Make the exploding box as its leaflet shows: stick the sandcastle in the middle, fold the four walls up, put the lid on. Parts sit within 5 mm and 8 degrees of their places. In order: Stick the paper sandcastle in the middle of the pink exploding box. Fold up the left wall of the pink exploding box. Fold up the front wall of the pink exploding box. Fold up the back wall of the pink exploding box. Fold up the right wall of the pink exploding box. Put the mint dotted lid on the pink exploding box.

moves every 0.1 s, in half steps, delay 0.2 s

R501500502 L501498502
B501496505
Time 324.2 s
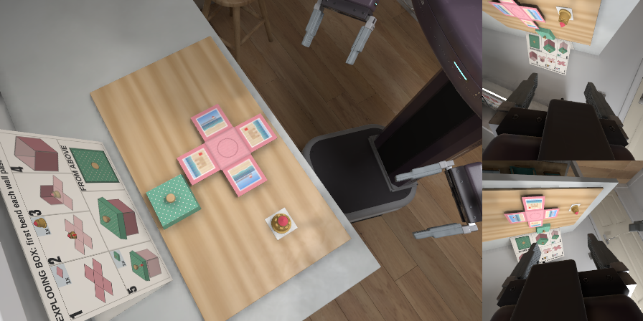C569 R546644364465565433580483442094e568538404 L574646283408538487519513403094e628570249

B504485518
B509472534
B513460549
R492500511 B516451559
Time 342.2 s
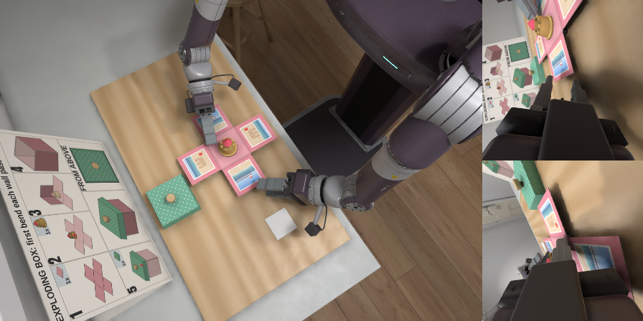C569 R481699336514556418489583555000e504608400 L514698307419555522553584486038e577601309

hold
hold
L495504503
R501516502 L489508505
R501514502 L482506509
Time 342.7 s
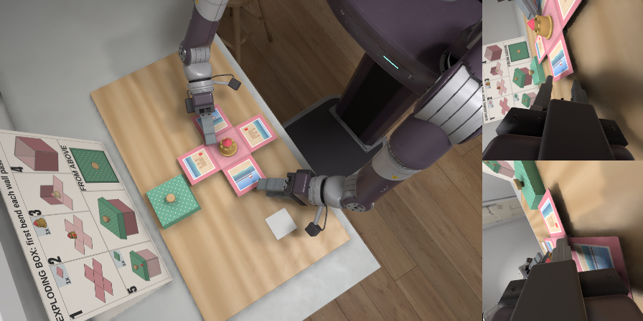C569 R481699336515555418489583554000e503608400 L514698307419555522553584486038e577601309

L474500511
R502512504 L469498513
R502510504 L470494515
L478478511
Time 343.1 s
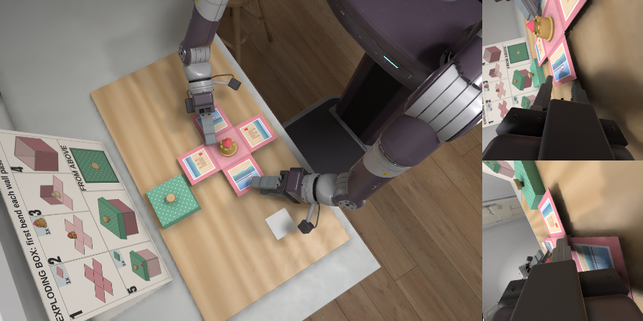C569 R481699336515555418489583554000e503608400 L510699309419555522553584485038e574603310

L485460510
L489452514
L489448519
R504512503 L482448527
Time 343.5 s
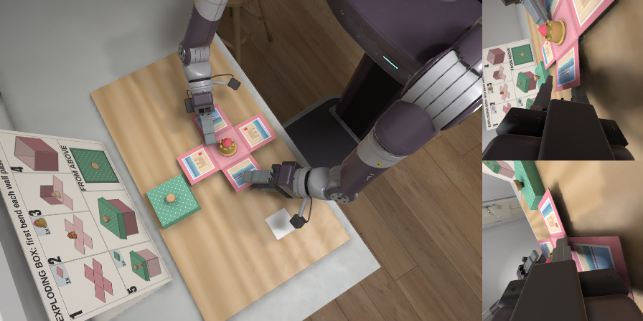C569 R481699336514556418489583555000e503608400 L506694311419555521553583485038e572599313

L477448538503502501500
L472454547
L467466554
L465482560
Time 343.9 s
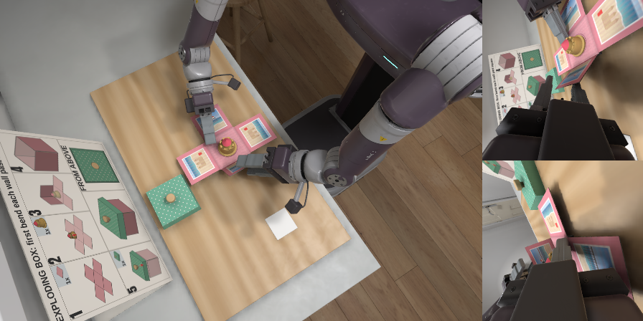C569 R481699336514556418489583554000e503608400 L502683318419555522553584486038e572589319

L465494560
L472502547
L481506534
L491506518
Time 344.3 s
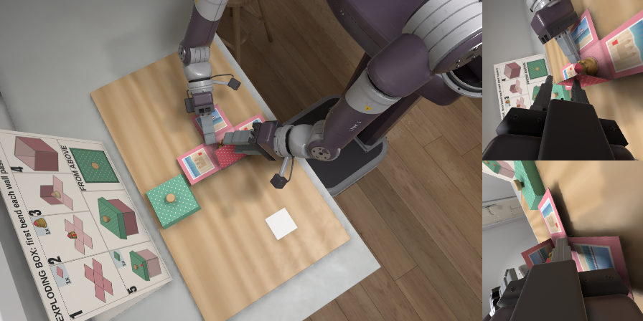C569 R481699336514556418489583554000e503608400 L494680331419555522553584486038e569586328

L499500503
L511494486
L521490470
L529494450
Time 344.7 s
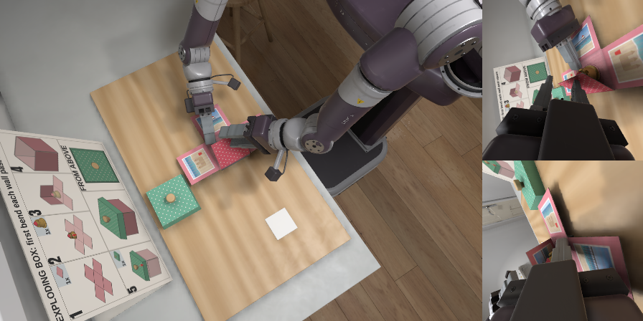C569 R481699336514556418489583554000e503608400 L493680333419555522553584486038e568587331

L534504438
L536518438
L539528443e520524459
L555516462
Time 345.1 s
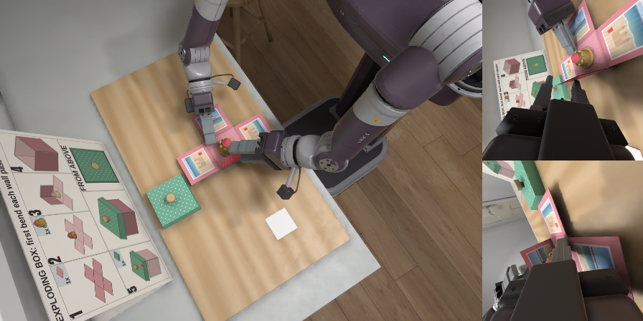C569 R481699336514556418489583554000e503608400 L499680322419555523553584486038e571586324

L573500484
L572500514
R504510500 L562514540
L550522560
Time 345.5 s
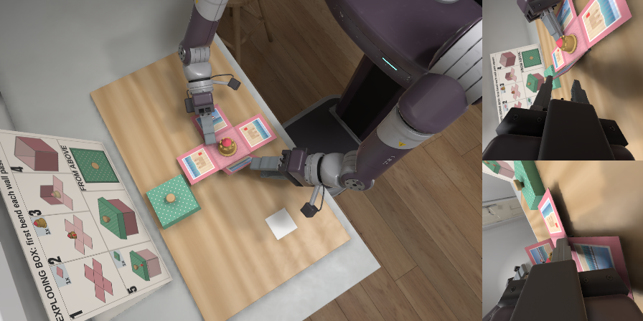C569 R481699336514556418489583554000e503608400 L512683315419554522553584486038e577588317

R504512503 L539524574
L525526586
L514528591e469520549
L510532591e457526548
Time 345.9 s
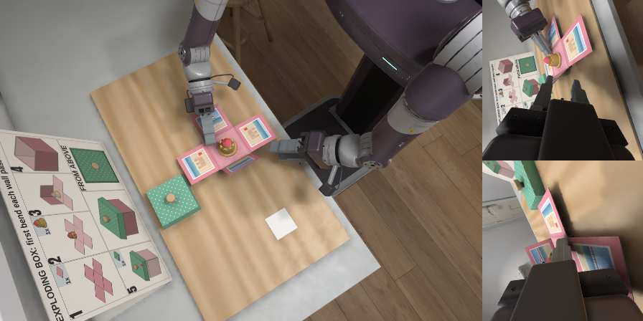C569 R481699336514556418489583555000e503608400 L523688329419555522553584486038e580588322

L509538581e454534547
L504540554
L496536529
L487520513
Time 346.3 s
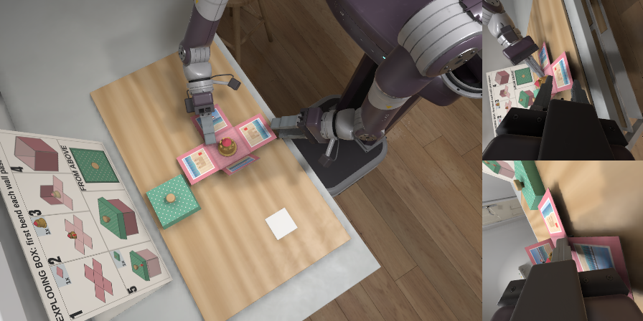C569 R481699336514556418489583554000e503608400 L525696347419555522553584486038e572594332

L476506505
L468498503
L468494503
L476478501
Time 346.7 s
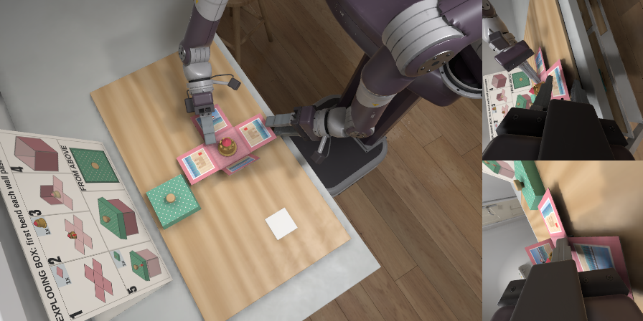C569 R481699336514556418489583554000e503608400 L521699350419555522553584486038e569599336

L484460499
R505512502 L484450495
L480450492
L472448485
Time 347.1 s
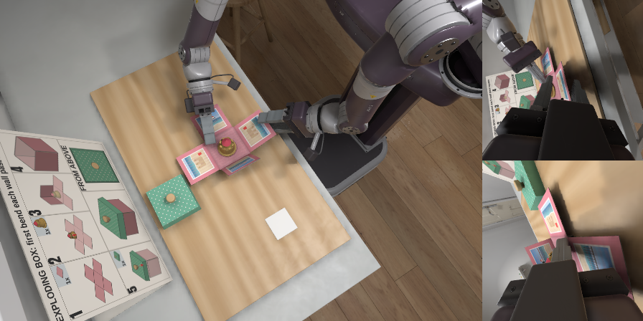C569 R480699336514556418489583554000e503608400 L516694350419555522553584486038e568595338

L462448477
L453456472
L446466469
L442480464
